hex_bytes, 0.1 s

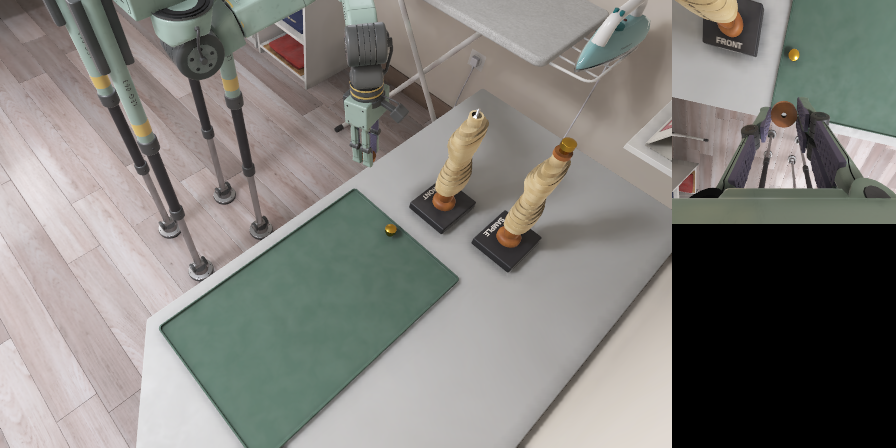R 95 726 681, 11 99 -8, -57 0 -82, 32. Base. Camera 937, 3 83 56, 100 -4 0

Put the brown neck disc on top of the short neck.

8797357477EC80383DCAB800800800
